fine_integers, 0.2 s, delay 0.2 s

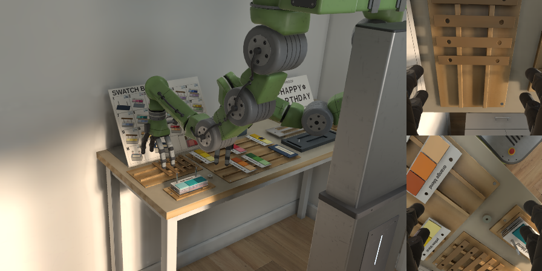R 423 40 88, 0 1 -100, -69 72 0, 125, tips 18 -70 147, 18 70 147, -18 70 147, -18 -70 147. L 564 236 65, -1 0 -100, -100 -2 1, 126, tips 18 72 146, 18 -72 147, -18 -71 147, -18 71 147. Base. Camera -584 902 711, 73 -56 -39, -59 -81 4
42349,4024,8824,-11675,29102,105,12469,1843,-7049,14677,1842,7019,14671,-1842,7014,14655,-1842,-7024,14665,56424,23608,6479,22390,-21937,-207,12610,1840,7173,14644,1842,-7176,14664,-1842,-7110,14682,-1842,7129,14659,0,0,0

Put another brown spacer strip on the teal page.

42938,-5295,7121,-17870,25872,7,12445,1843,-7046,14678,1842,7011,14677,-1842,7006,14662,-1842,-6963,14665,56425,23531,4521,22407,-21962,-43,12610,1840,7244,14623,1842,-7137,14627,-1842,-7058,14727,-1842,7158,14650,9,3,-2
